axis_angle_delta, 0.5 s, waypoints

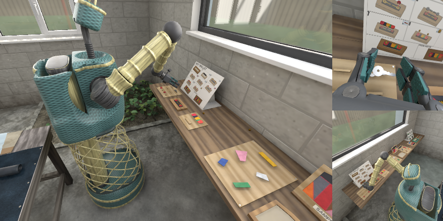R 709 102 101, 78 -19 -59, -24 -97 -1, 55. Base. Camera 32 -1070 733, 36 74 -57, 90 -44 1

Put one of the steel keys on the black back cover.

position: -6.2 -14.3 -0.1; rotation: -0.03 -0.02 1.00 7.9; gripper: 5.3
base: 0.0 0.0 0.0
